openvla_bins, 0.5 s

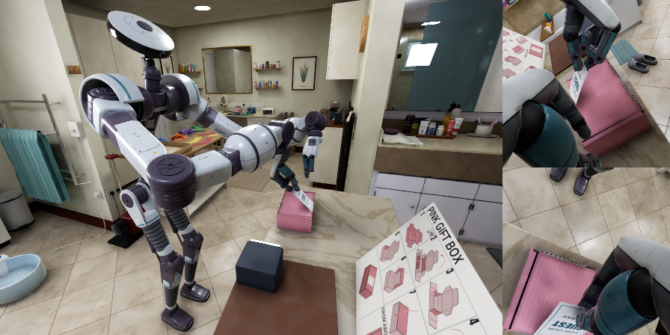R 181 87 933, 66 75 8, -56 42 71, 0, tips 22 51 153, 26 65 155, 9 56 78. L 269 23 1069, 3 92 39, 27 -38 88, 11, tips 21 -35 153, 23 -80 155, 9 -54 93. Base. Camera 585, -3 -93 -38

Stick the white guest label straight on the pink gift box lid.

121 134 133 127 130 123 0 129 128 127 128 128 128 128 128 128 128 128 128 128 128 128 25 128 128 128 128 128 128 128 128 128 128 128 128
